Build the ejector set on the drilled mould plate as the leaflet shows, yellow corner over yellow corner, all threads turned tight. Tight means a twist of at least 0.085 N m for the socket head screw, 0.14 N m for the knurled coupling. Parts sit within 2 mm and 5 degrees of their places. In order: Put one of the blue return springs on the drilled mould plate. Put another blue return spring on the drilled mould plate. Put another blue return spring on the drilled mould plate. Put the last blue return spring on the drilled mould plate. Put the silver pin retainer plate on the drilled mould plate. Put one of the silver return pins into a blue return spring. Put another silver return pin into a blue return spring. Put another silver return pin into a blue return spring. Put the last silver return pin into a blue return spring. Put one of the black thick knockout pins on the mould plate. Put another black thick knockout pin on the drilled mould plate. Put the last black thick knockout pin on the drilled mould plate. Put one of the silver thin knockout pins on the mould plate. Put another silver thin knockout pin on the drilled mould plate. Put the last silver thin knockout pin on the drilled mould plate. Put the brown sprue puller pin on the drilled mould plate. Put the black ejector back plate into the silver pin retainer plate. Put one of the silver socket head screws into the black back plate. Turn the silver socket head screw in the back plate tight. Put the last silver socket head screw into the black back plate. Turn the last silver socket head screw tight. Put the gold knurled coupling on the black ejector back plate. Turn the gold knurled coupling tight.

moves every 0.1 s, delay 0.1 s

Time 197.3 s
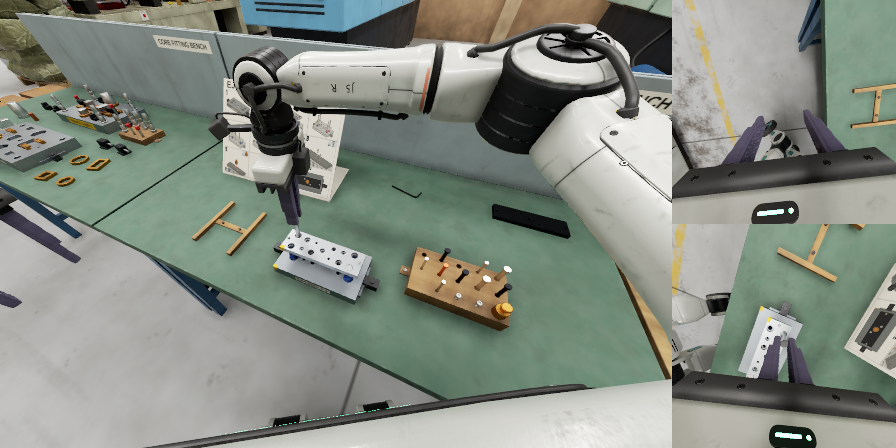C549 R476592334500600501516499599014e547520309 L381583295500600500540500592072e362534224 E493549

R500519500
R500518500
R500518500
R500518500
R500514500
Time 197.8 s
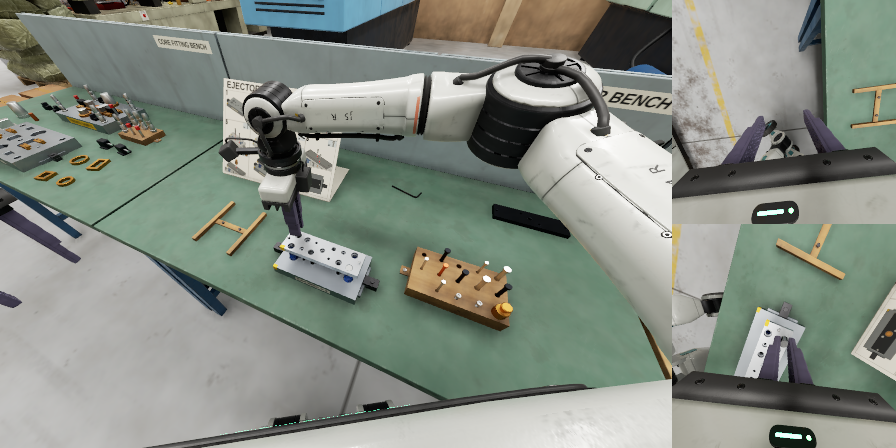C549 R477602334500600501516499599014e547525309 L381583295500600500540500592072e362534224 E493549

R500509500500500500510
R500505500500500500507
hold
hold
hold
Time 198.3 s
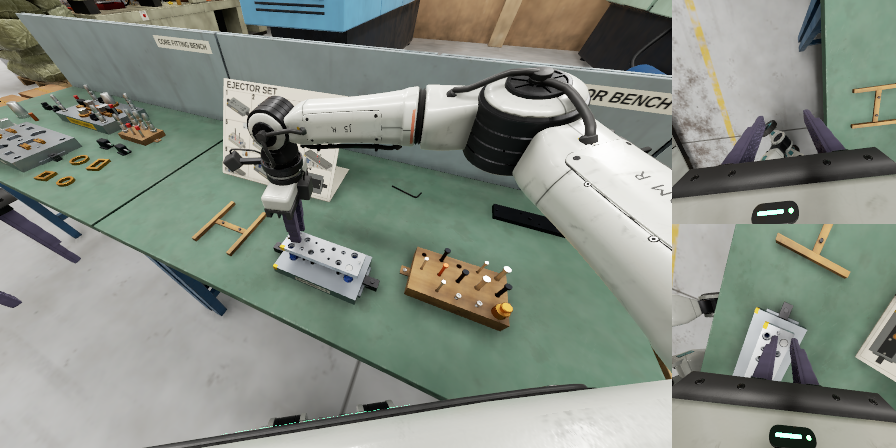C549 R476605334500600501516499599021e547526310 L381583295500600500540500592072e362534224 E493549

hold
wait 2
R502489499500501500508
R508478498500502500500
R523477494500504500500
R538482488500506500500
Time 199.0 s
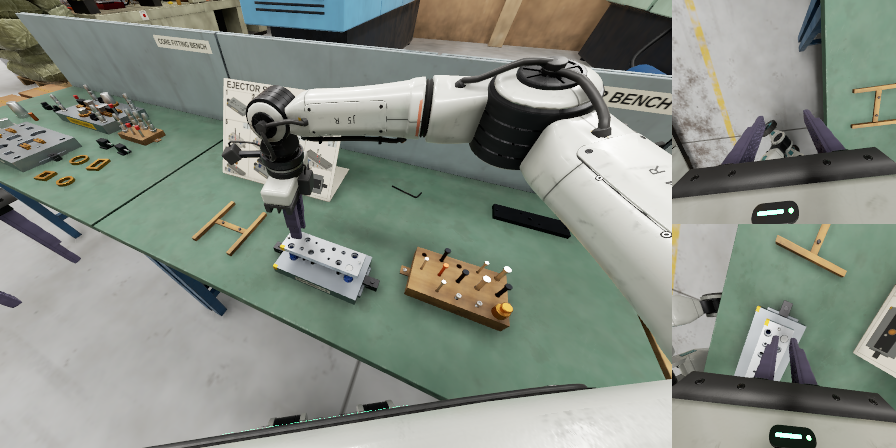C549 R479599334500600501518498598021e553522310 L381583295500600500540500592072e362534224 E493549

R548488486499507500500
R551493485499507500500e553488494
R552496484499508500500
R553498484499508499500
R554499484499508499500
